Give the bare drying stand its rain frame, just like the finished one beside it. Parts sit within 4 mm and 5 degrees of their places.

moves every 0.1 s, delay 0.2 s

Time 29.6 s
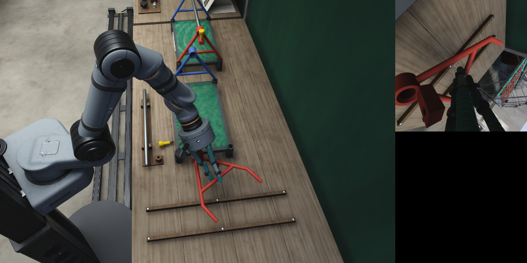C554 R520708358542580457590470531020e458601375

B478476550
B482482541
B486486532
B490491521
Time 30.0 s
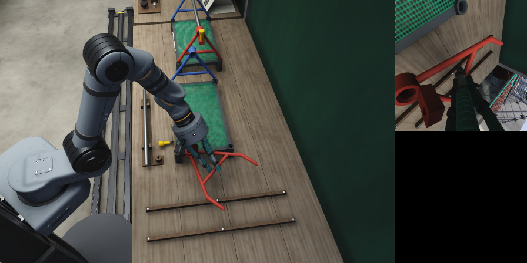C554 R518708367549580465583470546020e454601372

B495496510
hold
hold
hold
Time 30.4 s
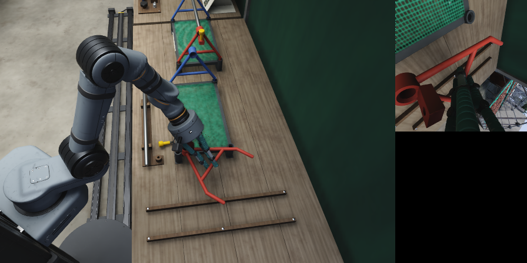C554 R515708370551580469580470552020e452601371

hold
hold
hold
R499497499
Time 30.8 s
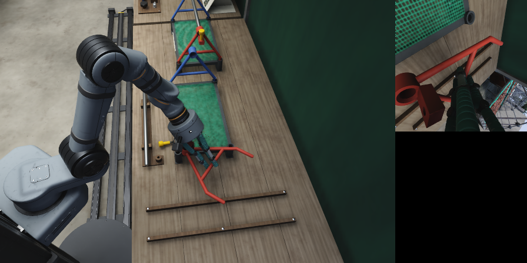C554 R516708370551580469580470552020e452601371

R499494497500502501500
R498491494499507503500
R496490491497512506500
R492490492497517511500
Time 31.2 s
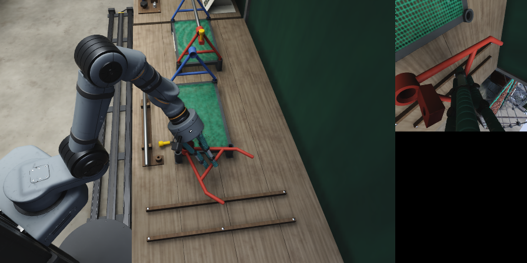C554 R515707369549581467581471550020e451601370

R488490494499522515500
R486491498502523517500
R486492501505522519500
R486493504509521520500
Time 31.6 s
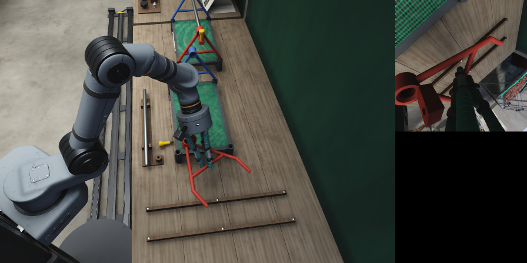C554 R511702366521586454596489524020e455603372

R487493508513520519500
R489492510517519517500
R491491512521518516500
R494490513524517513500
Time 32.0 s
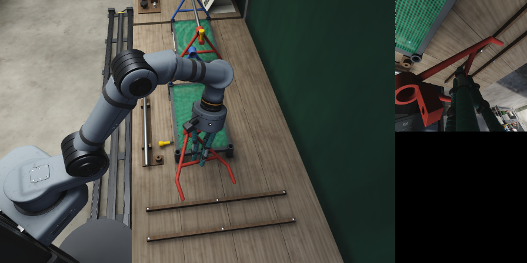C554 R505699369481593468598518494020e467610370

R496490514525515510500
R499489516527514507500
R501488517528514504500
R504486518529514500500
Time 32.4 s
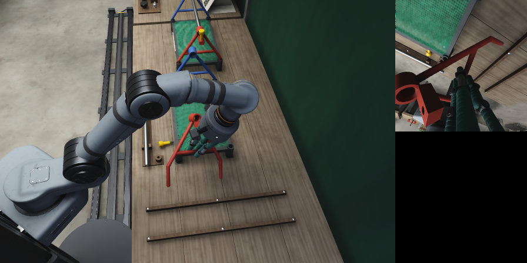C554 R502695376460591510589541482020e476613357

R507486518528514497500
R510486517527513494500
R512486516526513491500
R513490513521512491500
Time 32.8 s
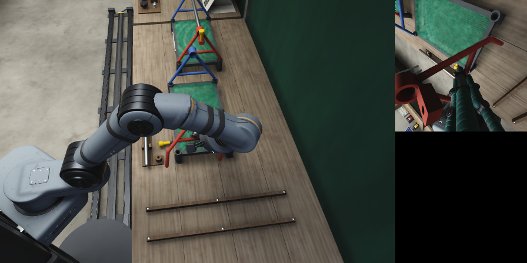C554 R505689385467576555586549484020e475611344

R511495510516509492500
R507502506509506495500
R504506502504503497500
R501505501
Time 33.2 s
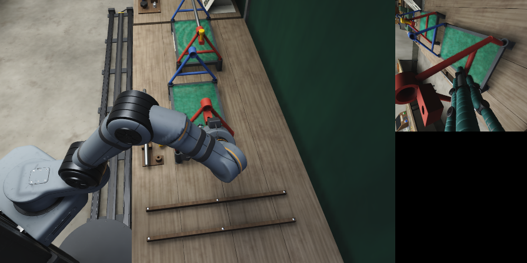C554 R510686391486558580589542485020e472609337

hold
hold
R499499499
hold
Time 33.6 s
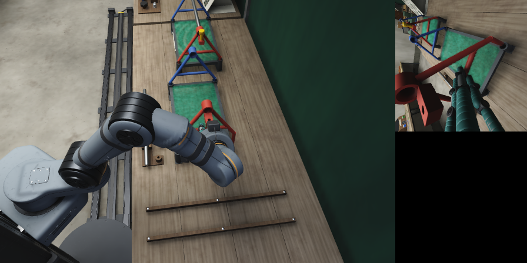C554 R511687391488557581590541484020e473609336

hold
R499502500501500500500
R499505499502500501500
R499508499502500501500
R499510499502500501500
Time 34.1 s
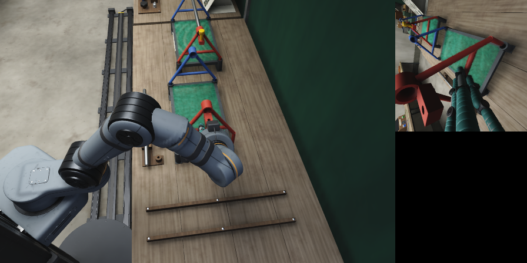C554 R510688391488557581590541484020e473609336

R499511499
R500512499
R500517500
R499521500
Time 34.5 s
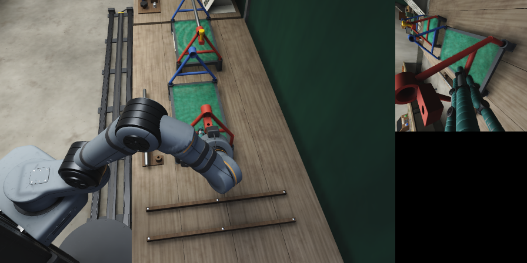C554 R510692391487554583589543486020e476612335

R499521500
R499519500
R500513500
R500508500
